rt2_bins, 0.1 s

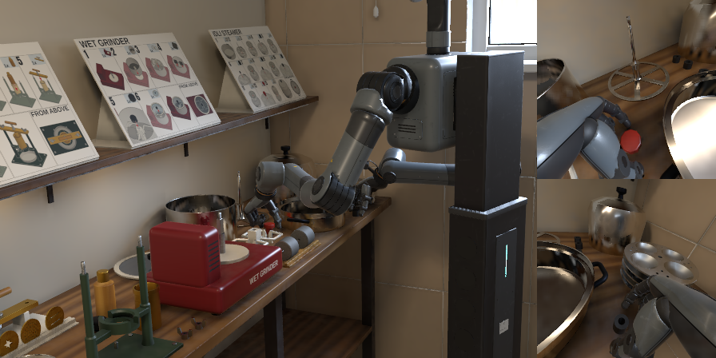R 445 -117 819, 14 37 -92, 88 -47 -6, 32, tips 16 12 124, 26 78 125, 6 44 75, -13 40 67. L 523 223 828, -7 -38 -92, -96 -22 17, 38, tips 17 -9 123, 27 -83 125, 6 -44 75, -13 -40 67. Base. Camera -1095 1672 1473, 72 -65 -22, -68 -74 -4

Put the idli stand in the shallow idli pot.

0 128 128 139 128 128 128 172 128 129 128 128 128 128 128 128 128 128 128 128 129 128 140 128 128 128 155 128 128 128 128 128 128 128 128 128 128 128 128 128 128 128
